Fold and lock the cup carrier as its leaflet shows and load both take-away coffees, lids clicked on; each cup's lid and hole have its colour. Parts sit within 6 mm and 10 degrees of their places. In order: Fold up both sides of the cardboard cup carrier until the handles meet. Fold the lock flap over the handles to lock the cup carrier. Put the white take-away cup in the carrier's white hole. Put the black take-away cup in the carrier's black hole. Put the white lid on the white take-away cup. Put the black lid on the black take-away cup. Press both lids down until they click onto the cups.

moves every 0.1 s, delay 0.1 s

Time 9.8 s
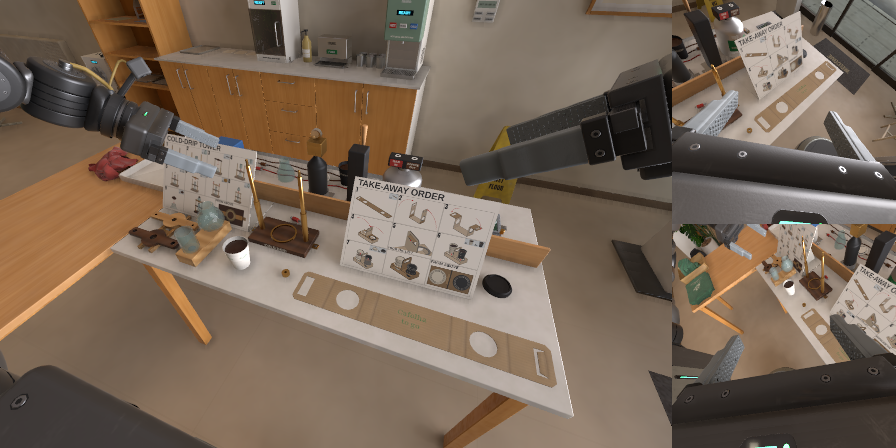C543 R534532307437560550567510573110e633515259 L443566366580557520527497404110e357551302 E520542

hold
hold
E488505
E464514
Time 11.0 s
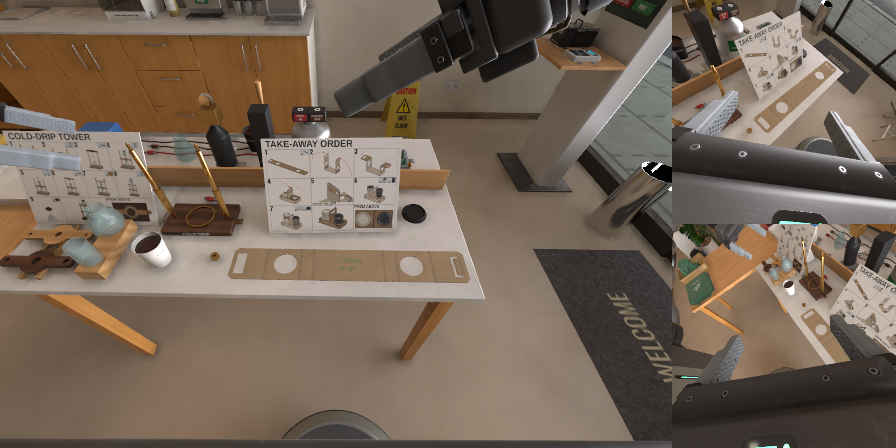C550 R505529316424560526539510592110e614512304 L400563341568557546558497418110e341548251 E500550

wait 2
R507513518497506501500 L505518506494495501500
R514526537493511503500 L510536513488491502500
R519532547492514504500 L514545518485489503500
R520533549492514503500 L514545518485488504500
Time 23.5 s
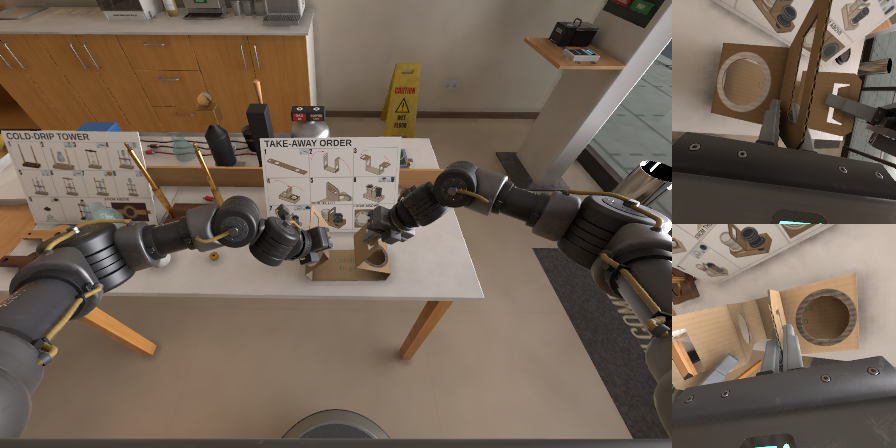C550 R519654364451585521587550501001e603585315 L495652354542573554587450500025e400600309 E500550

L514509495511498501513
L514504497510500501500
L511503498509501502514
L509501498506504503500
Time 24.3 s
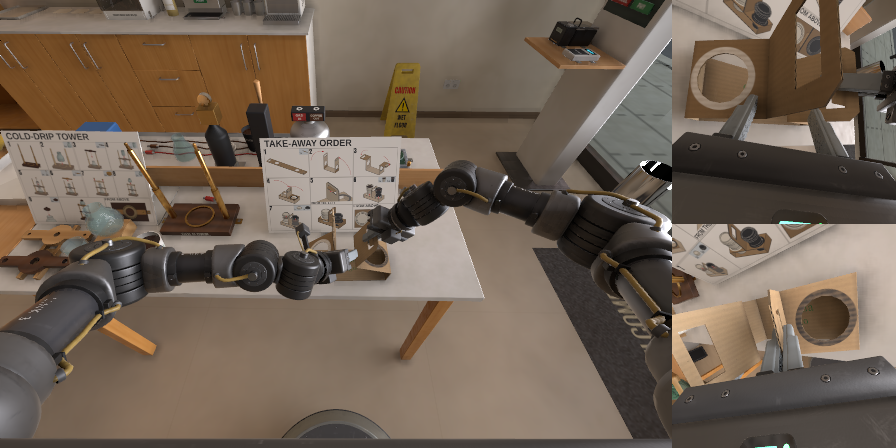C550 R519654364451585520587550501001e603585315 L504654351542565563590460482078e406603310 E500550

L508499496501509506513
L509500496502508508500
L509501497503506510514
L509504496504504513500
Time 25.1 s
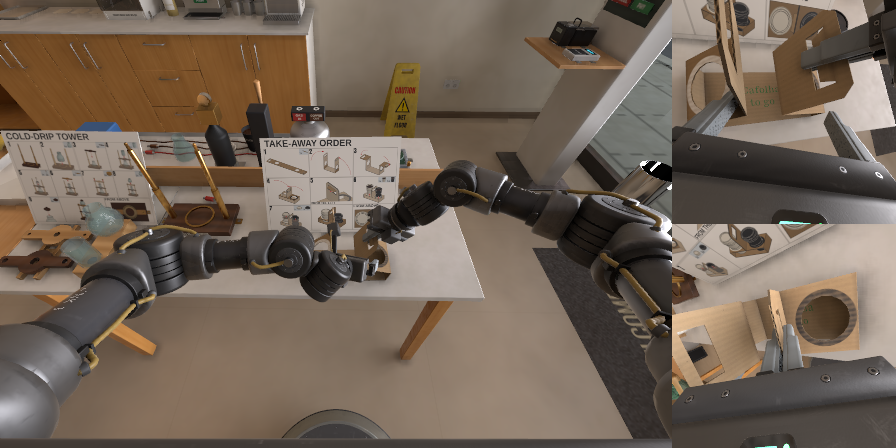C550 R519654364451585520587550501001e603585315 L511656349525572565596492473110e425605313 E500550

L502504507502484508500
L501503507501482505500
L499501508500482502500
L498501504500488501500
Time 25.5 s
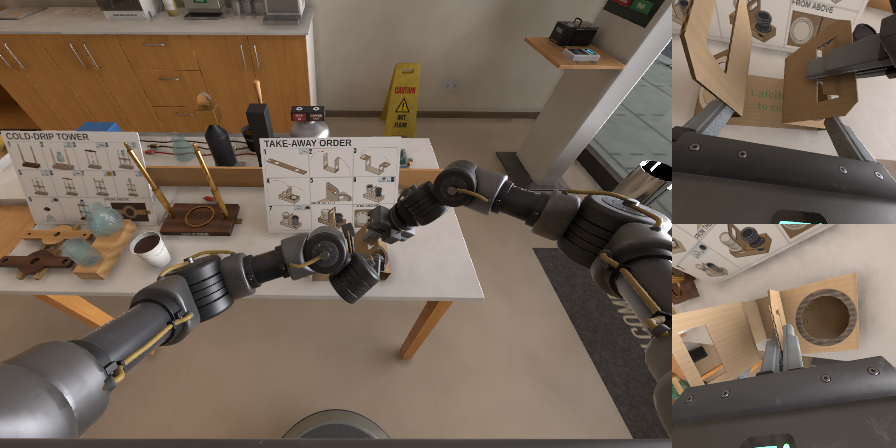C550 R519654364451585520587550501001e602585315 L511657353503572569600500496110e441616305 E500550

hold
hold
hold
L500500501
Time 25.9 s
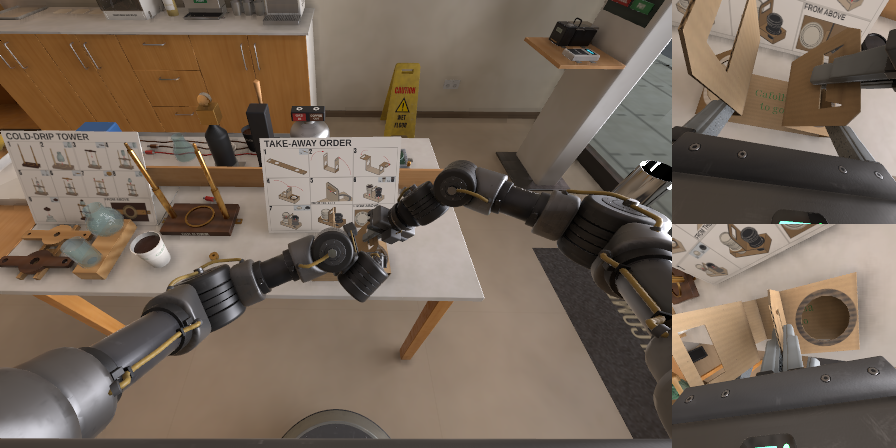C550 R519654364451585520587550501001e603585315 L511657353500572569600500500110e443617303 E500550

hold
R500501500 L500502500500500500487
R499502500 L500505499
R498504500 L501507500500500500475
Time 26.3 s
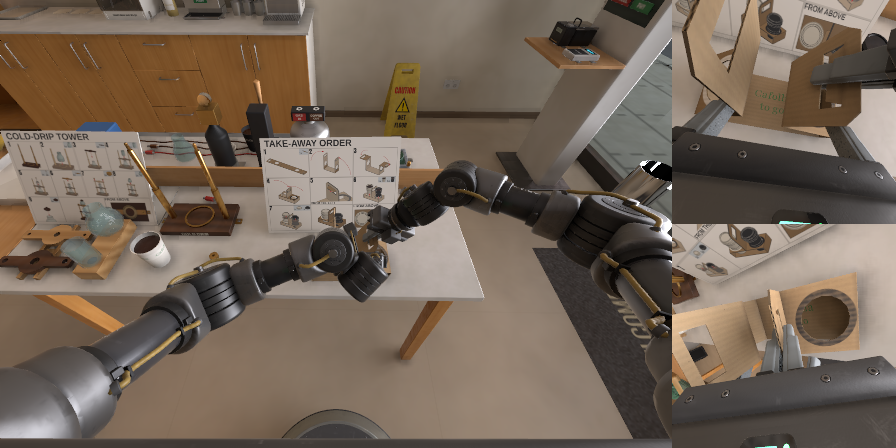C550 R519654364451585520587550501001e602585315 L511658353499572570600500500098e443616304 E500550

R497504500 L501507500
R497505500 L501508500500500499487
R497504500 L500510500
R497505500 L500510500500500500487
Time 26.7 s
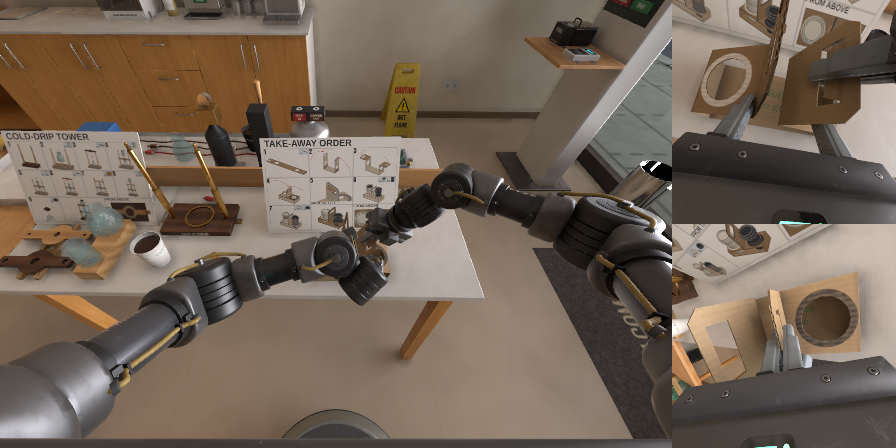C550 R518656364451585520587550501001e602586315 L512661353500572570600500501072e442614306 E500550

R497505500 L500510500
R498507500 L500512500500500500488
R497508500 L501513501
R497510499 L500516500500500500487
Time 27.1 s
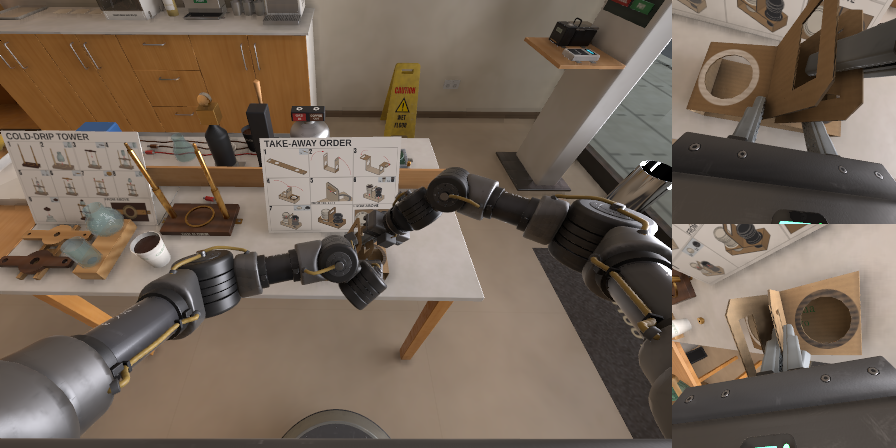C550 R517659364451585521587550501001e600588315 L512667353499572570600500501047e443610309 E500550

R496509499 L501518499
R498507500500500500515 L499515500
R499504500 L500508500
L499503500499500500500
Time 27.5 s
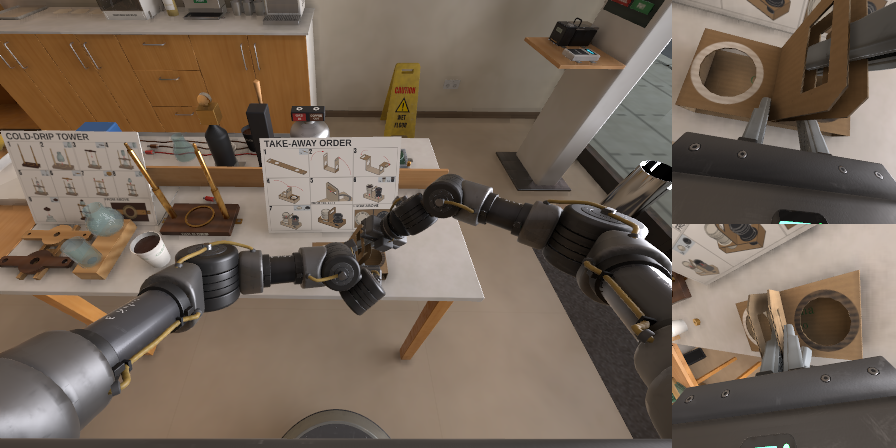C550 R516662364451585521587550501016e599590314 L512673353499571570600500501034e443608310 E500550

hold
R505491498
R513476494
R520466492
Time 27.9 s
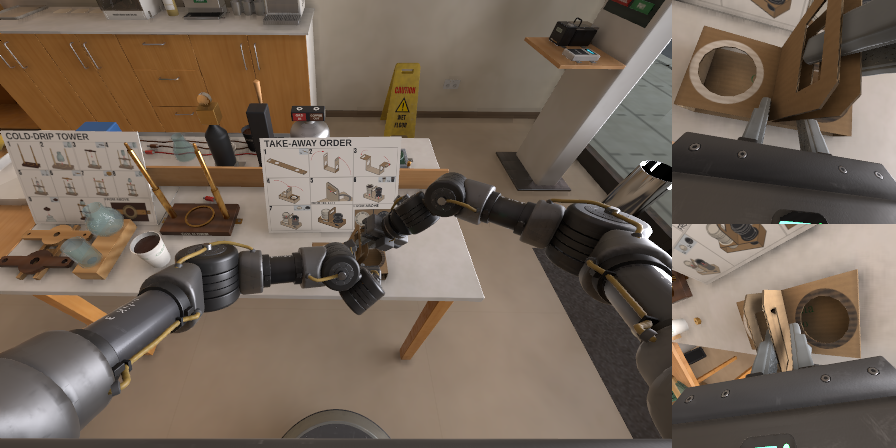C550 R517659363451585521587550501016e600589314 L512673353500572569600500501034e444609310 E500550

R522465491
R517471493500500500515 L498500500500500500489
R510482495 L495499500
R501490501499500502519 L493499500500500500482
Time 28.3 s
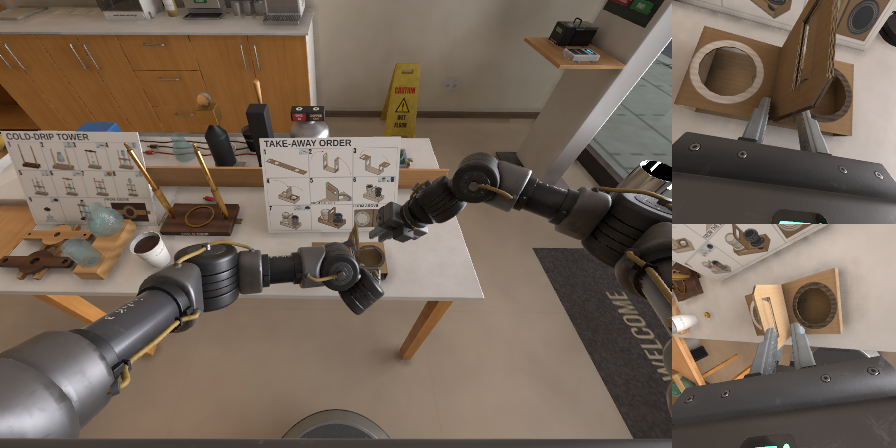C550 R525645360451584521587550501032e610581312 L510672353499572570600500501023e442609310 E500550

R493493508499500506500 L493500500
R484494515500500511500 L495502500500500500495
R477494521500500515500 L497503500
R477497520500500514500 L498502500500500500489
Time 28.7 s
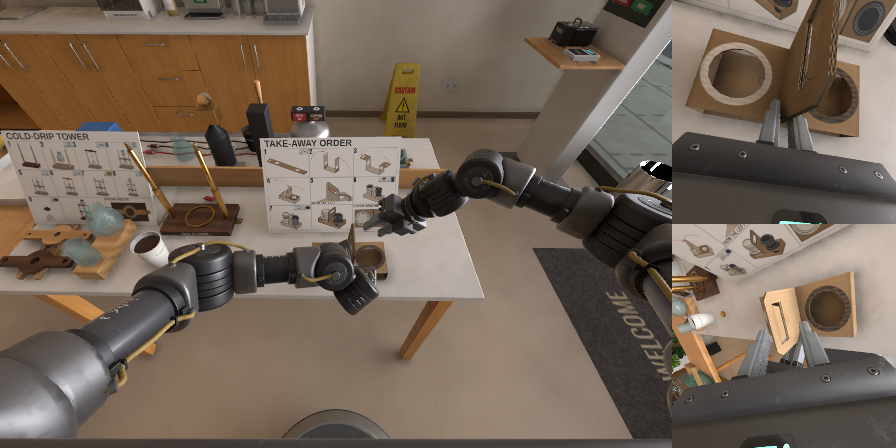C550 R519642366439577521578562500038e609583312 L509673353500572570600500501011e440609310 E500550

R485503511
R490507502
R492508500
R492509500500500500500 L500499500
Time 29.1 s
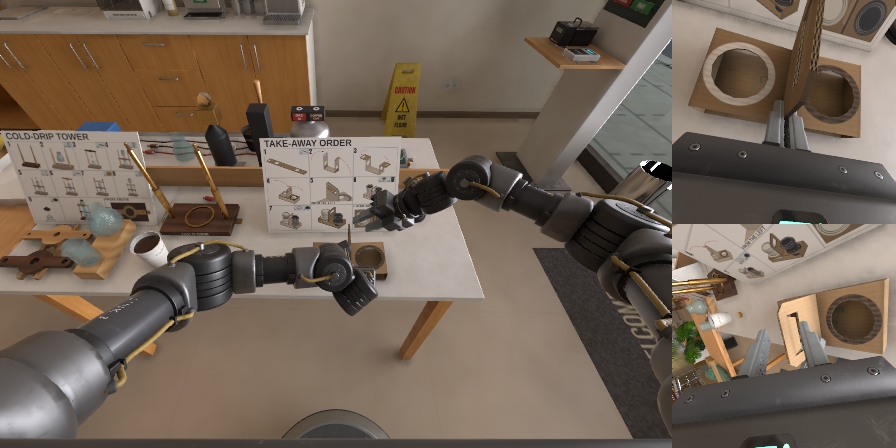C550 R514645368435573521574567500038e605586313 L508673353500572570600500501003e440609310 E500550

R492509500 L500496500
R494507500 L500495501
R497503500 L500497501
hold
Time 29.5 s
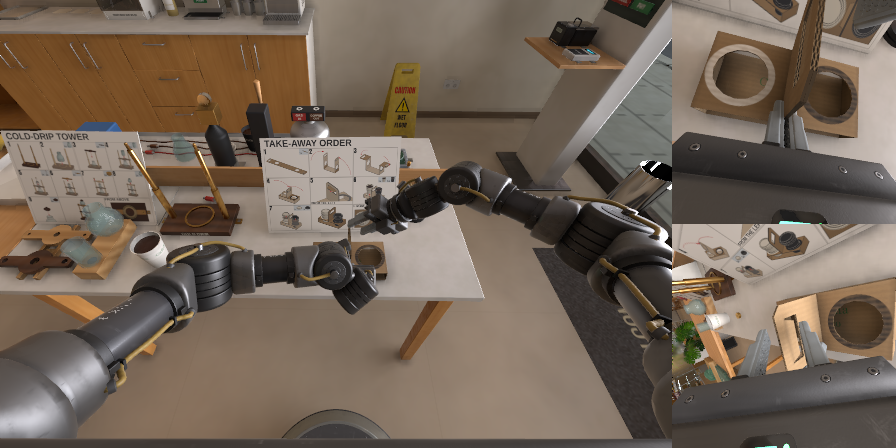C550 R512648368434573520574567500038e603588313 L508671353500572570600500501003e440609310 E500550

hold
L500500499
R498503500
R493507500
R489511499
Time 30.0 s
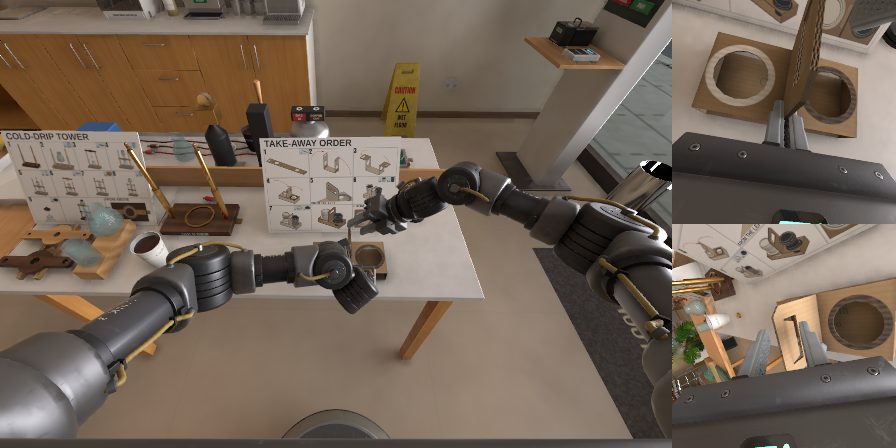C550 R511648368434573521574567500038e602588313 L508671353500572570600500501003e440609310 E500550

R489512500
R490510500500500503462
R492504499500500510500
R495500500500500514500
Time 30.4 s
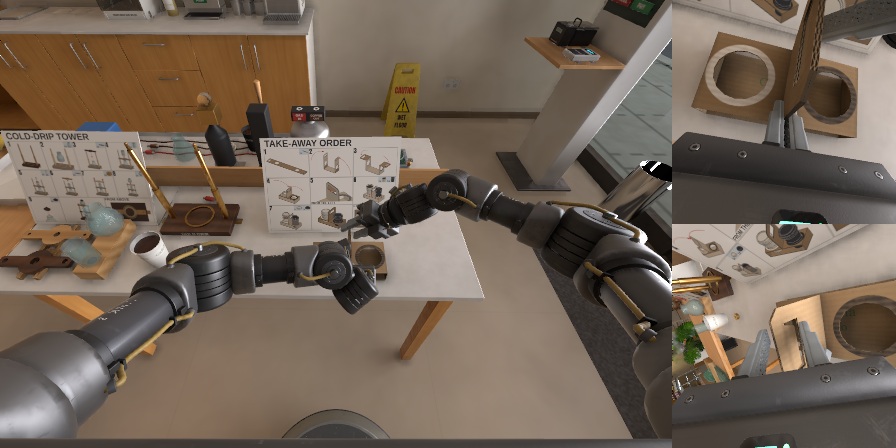C550 R507652368433572520573568501038e599592313 L508671353500572570600500501003e440609310 E500550

R498498500500500515500
R497496500500500516500
R499498500500500516500
R498498500500500516500
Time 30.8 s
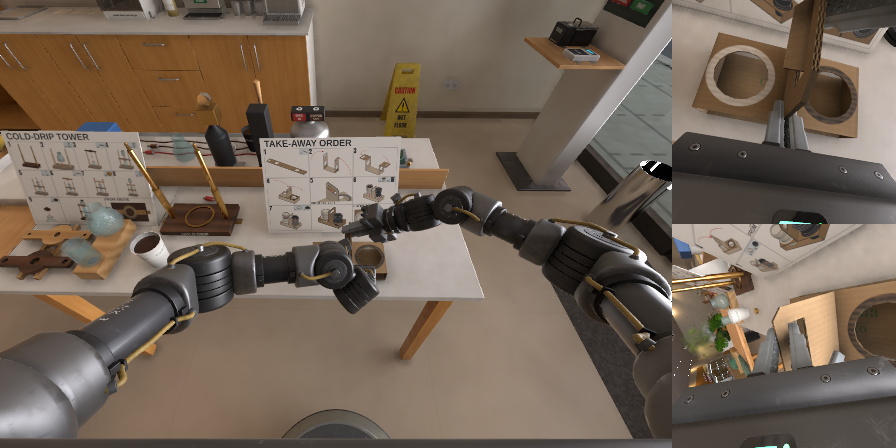C550 R505652368420556520558582500014e601598309 L508671353498572570600502501003e440609310 E500550

R498497500500500517500
R499498500500500514500
hold
R499499500500500504512
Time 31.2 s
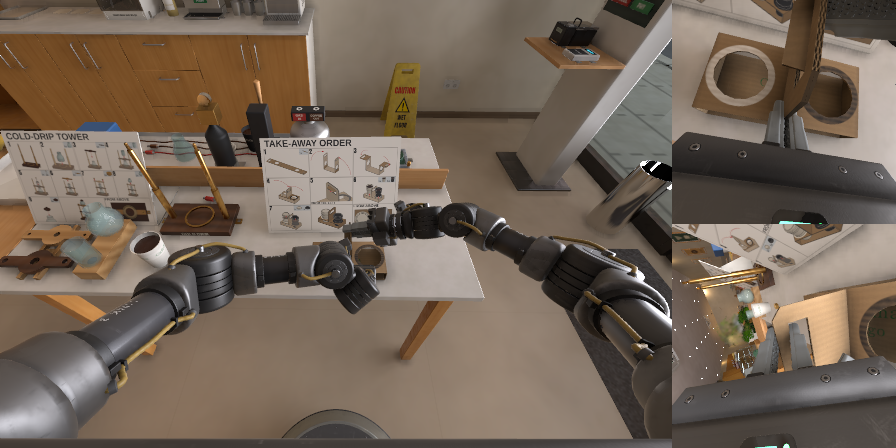C550 R505651368410539520539592500015e602604304 L508671353498572570600502501003e440610310 E500550

hold
hold
hold
R505498500
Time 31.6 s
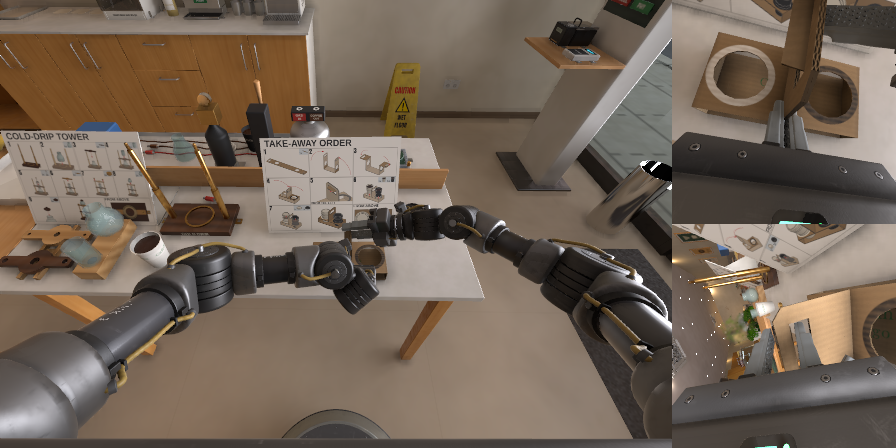C550 R505651368409537520538593500027e602605304 L508671353499572570600501501003e440609310 E500550

R515494500500500500500
R522491500
R524489500e519488496
R519492500
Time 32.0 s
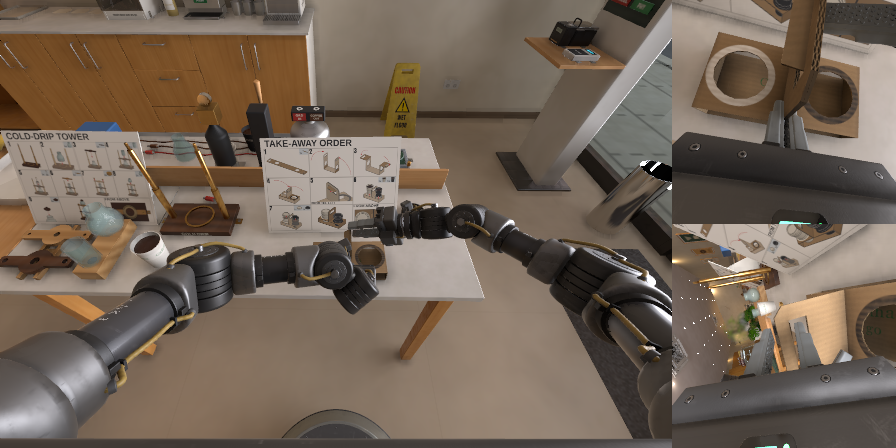C550 R511648368409537520538593500027e608602302 L508671353499572570600501501003e440609310 E500550

R509496500
hold
hold
L500500500500500499527
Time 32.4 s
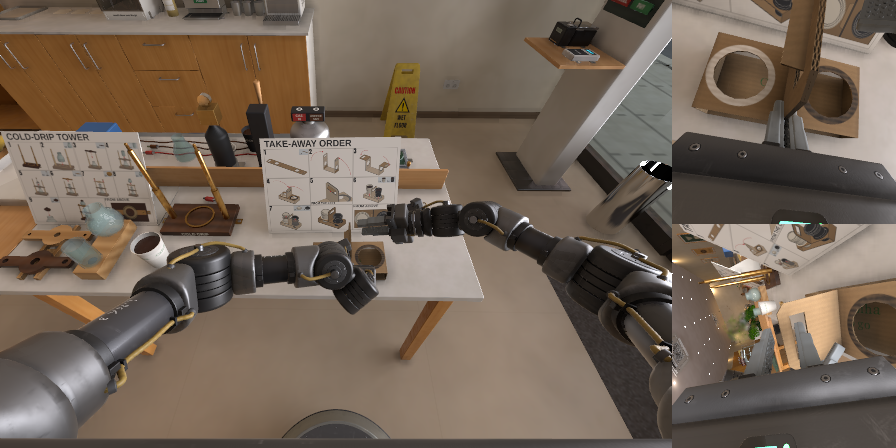C550 R515647368409537520537593500027e610601302 L508672353499572570600501501003e440609310 E500550

hold
hold
hold
hold
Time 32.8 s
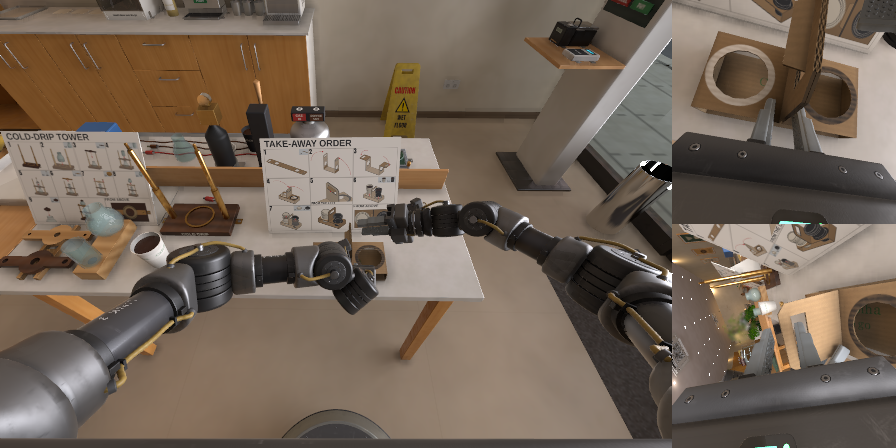C550 R515647368409537520537593500027e610601302 L508672353500572570600500501030e440609310 E500550

hold
R501500500 L500498498
R506498499 L500489489
R511496497 L500480479
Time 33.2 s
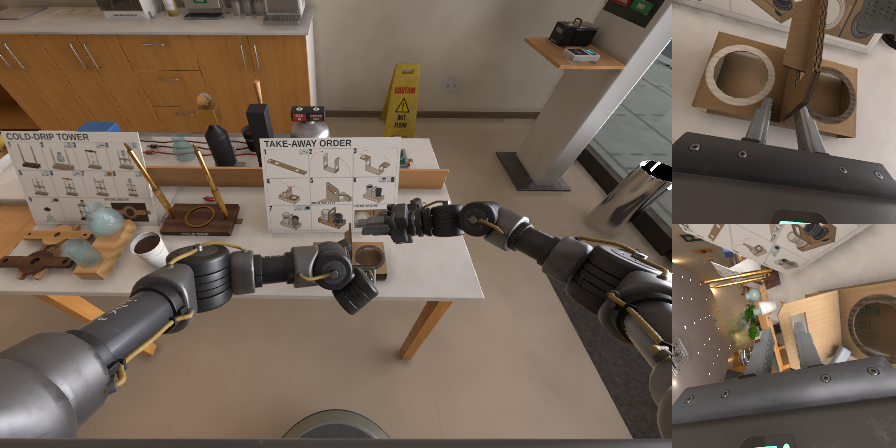C550 R515647368409537520537593500027e610601302 L508671352500572570600500501030e440609310 E500550

R513494496 L500475475
R513493494500499499500 L496473476500500501500
R515490487499497495500 L479478486497500503500
R515487479498495490500 L458485498494500505500
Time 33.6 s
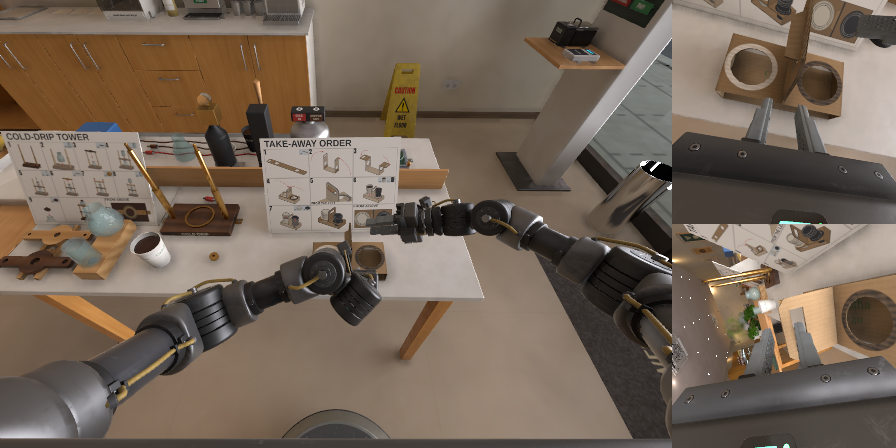C550 R521644366410538519539592500027e614599300 L507660343500573569600500500030e439623297 E500550

R515485474498494487500 L443490508493501507500
R513486472497494486500 L436494513492501507540
R513488473498494485500 L435496515492500507540
R513492474499493485500 L435496516493499506540
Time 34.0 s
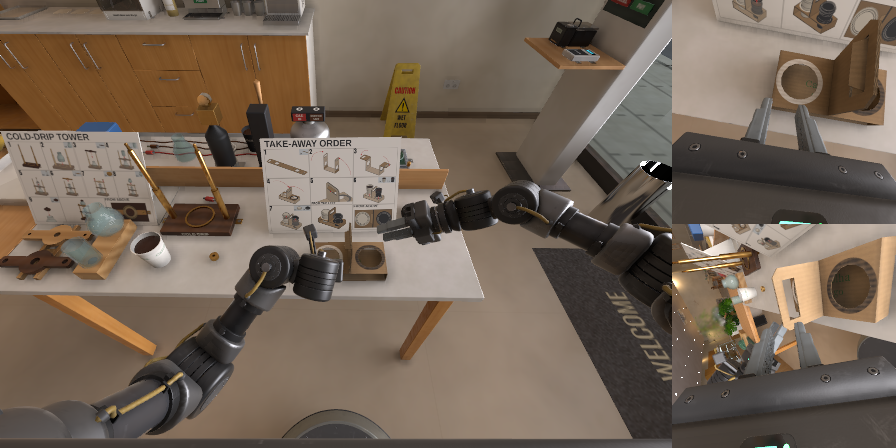C550 R528638354419557510558582502027e624587299 L480656347493581559600510498045e438639273 E500550

R513497476500493486500 L437495517493498504540
R512500479501494486500 L437495517493498503540
R511501480502495486500 L437494517494497503531
R512502480502495486500 L437494516495497502500
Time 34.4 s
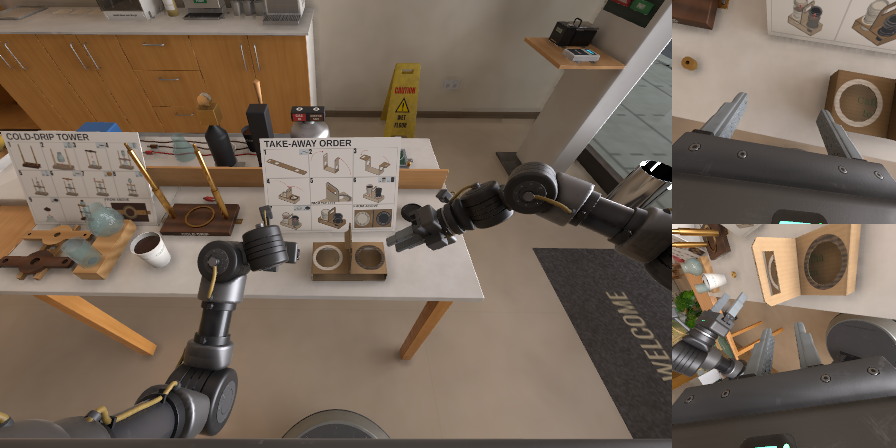C550 R533637345430571505571570508027e626581300 L457654354489585551599514499096e440640269 E500550

R512503482503495486500 L437494515495497501500
R512503485504495486500 L437495515495496500500
R512503486505495486500 L437495514496495500500
R512504487506495487500 L436495513496495499500
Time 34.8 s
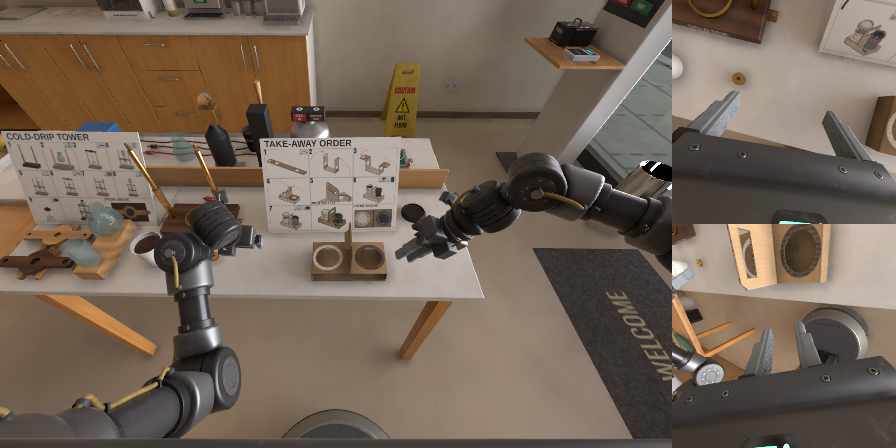C550 R539638337448585505584551518027e627575302 L427652361486589543599514504105e440637276 E500550

R511504489507495487500 L437495512497495498500
R512504490508495487500 L436496511497495497500
R513502493509495487500 L436500509498495497500
R513501494509495487500e494489508 L436503507499494496500
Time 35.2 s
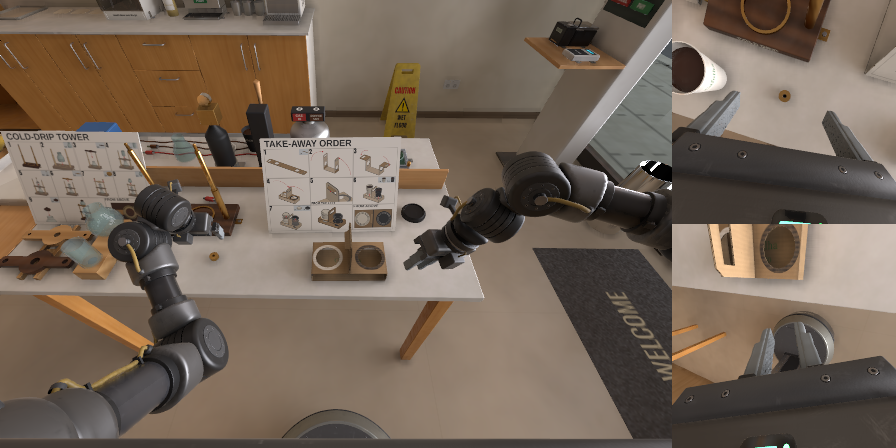C550 R543640333462592511590534527027e626573303 L403651365487591538599511509105e434633284 E500550

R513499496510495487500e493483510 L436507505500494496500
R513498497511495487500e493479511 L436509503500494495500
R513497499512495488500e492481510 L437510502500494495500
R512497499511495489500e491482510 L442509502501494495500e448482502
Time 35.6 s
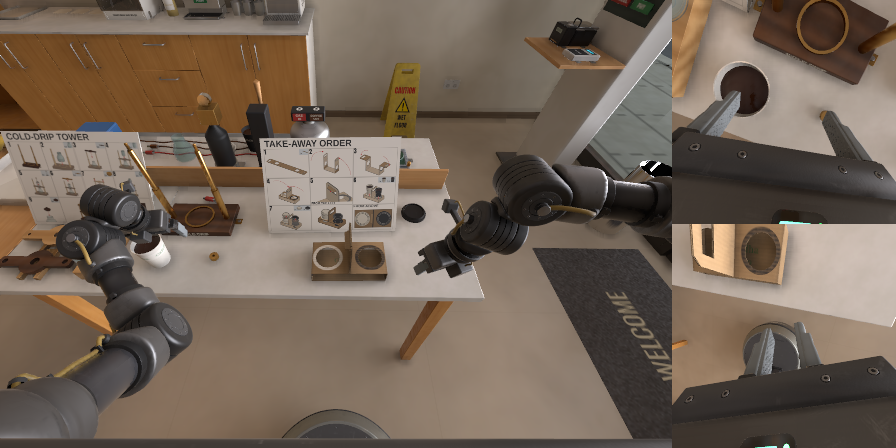C550 R549639332478595524592511538027e624566307 L376654367490593536598504518105e418628289 E500550

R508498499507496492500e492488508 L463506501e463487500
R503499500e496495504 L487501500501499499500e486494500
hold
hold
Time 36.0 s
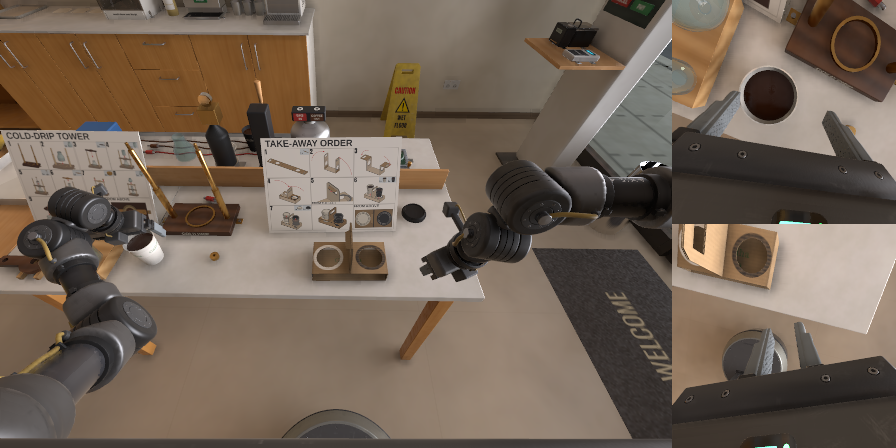C550 R552638332486594532591499542027e622561310 L364656367492593537598500522105e404623290 E500550

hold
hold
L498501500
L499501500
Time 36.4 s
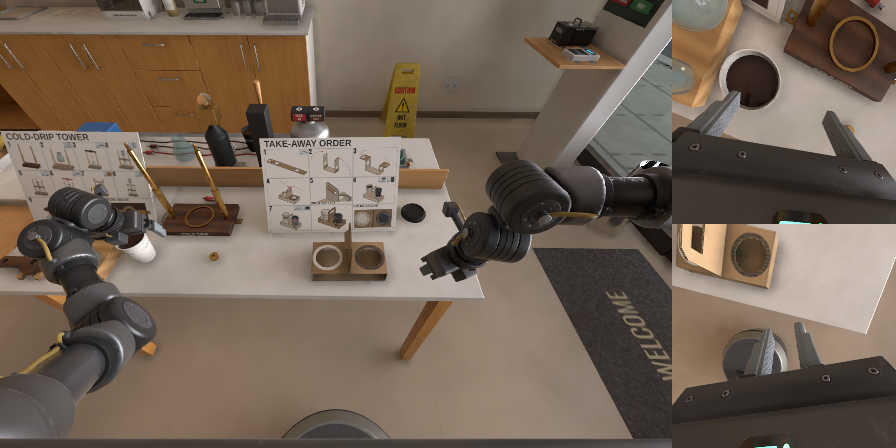C550 R552639332486594531591500542027e621561310 L364656367492593537598500522105e403623289 E500550

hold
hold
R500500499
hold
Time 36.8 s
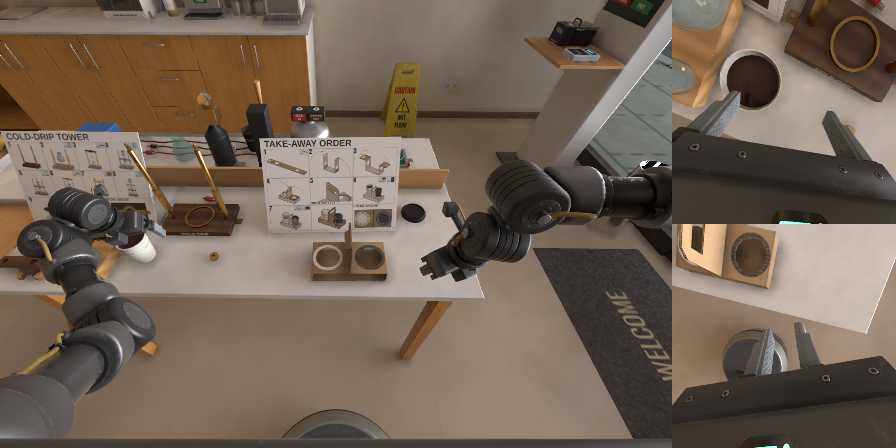C550 R552639332486594531591500542027e621561310 L363656367492593537598500522105e403623289 E500550

L492500503500499500500
L480500507500496500500
L471500510500494500500
L468500510500494499500
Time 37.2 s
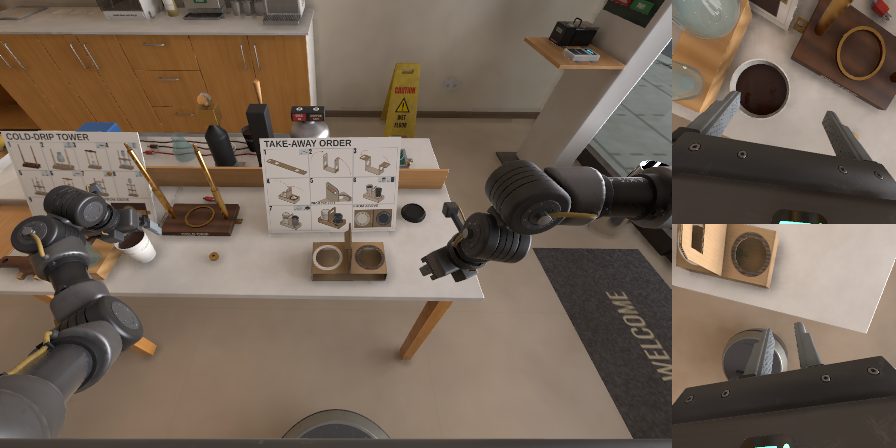C550 R552639332486594531591500542027e621561310 L357657370490593536596500527105e395620289 E500550

L474505508500496500497
L487515506
L497522503
L499521501501499500497
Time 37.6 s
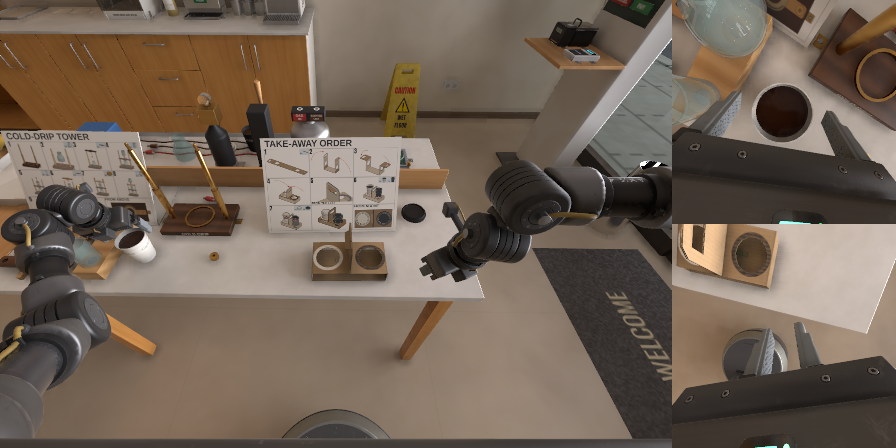C550 R552639332486594531591500542027e621561310 L350662373489593535595500530102e387615288 E500550

L500515501
L500507500500500500497e496499498
Le496498499
hold
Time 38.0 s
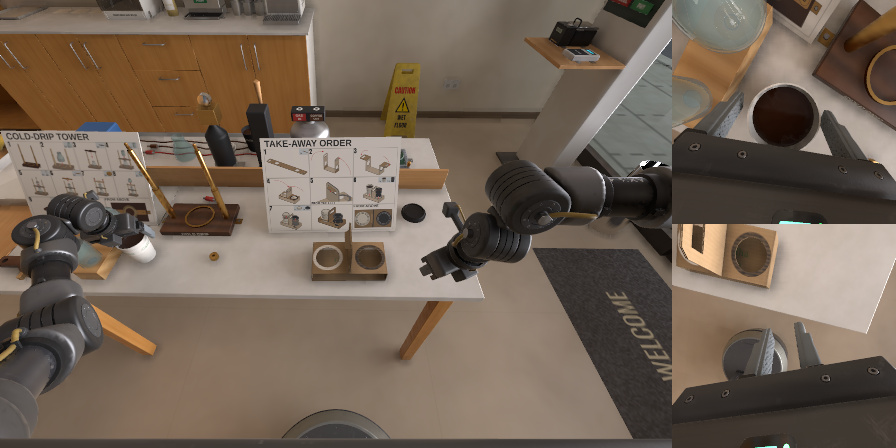C550 R552639332486594531591500542027e621561310 L349666373489593535595500531097e386615287 E500550

L501500500500500500497
L500500500
L500500500500500500497
hold
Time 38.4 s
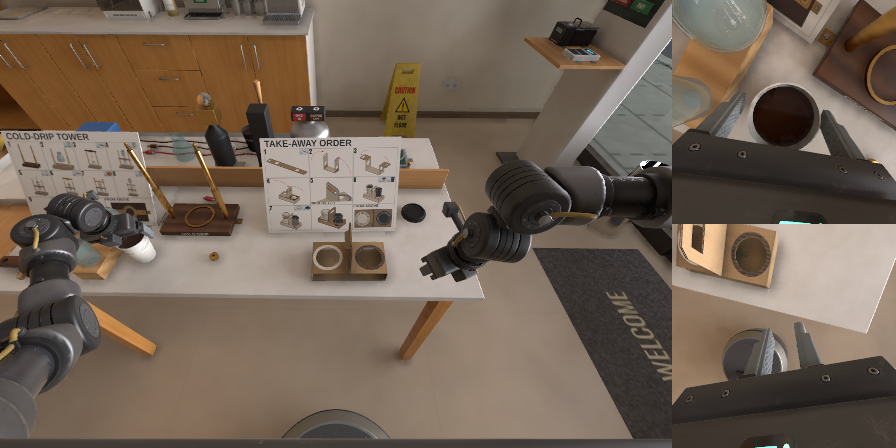C550 R552639332486594531591500542027e621561310 L349666373489593535595500531091e385615287 E500550

L500500500500500500497
hold
R500500500 L500499500500500500497
hold
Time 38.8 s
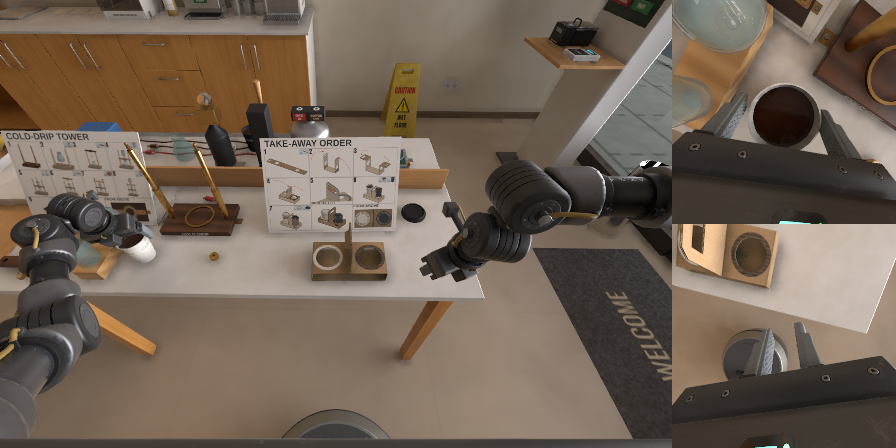C550 R552639332486594531591500542027e621561310 L349666373489593535595500531085e386615287 E500550

L500500500500500500497
hold
L500500499500500500497
hold
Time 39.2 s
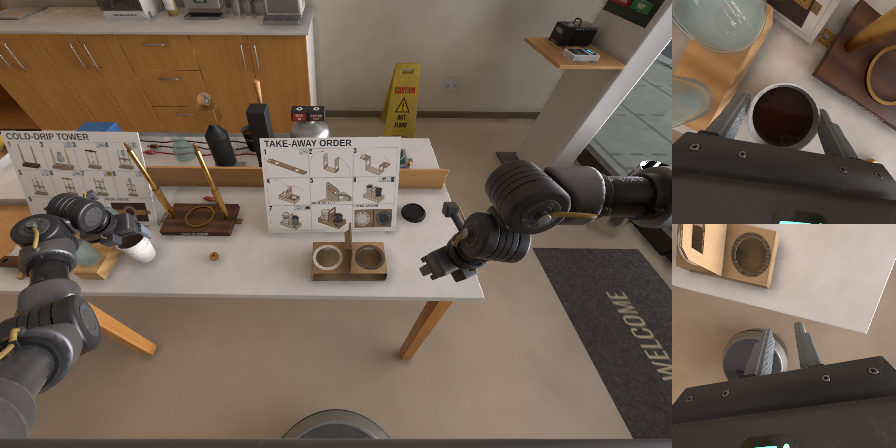C550 R552639332486594531591500542027e621561310 L349666373489593535595500531079e385615287 E500550

L500500500500500500497
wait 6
L501499500
hold
hold
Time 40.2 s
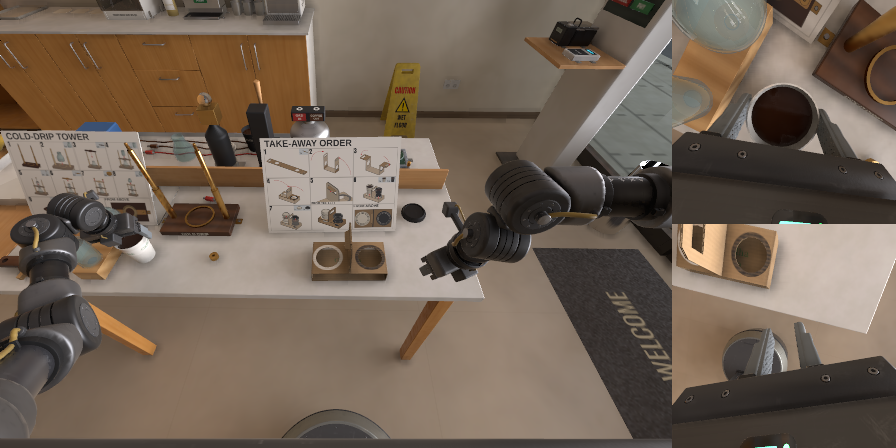C550 R552639332486594531591500542027e621561310 L350666373489593535595500531079e386615287 E500550

hold
Le497498499
Le490493498
Le485488498
Le483486499
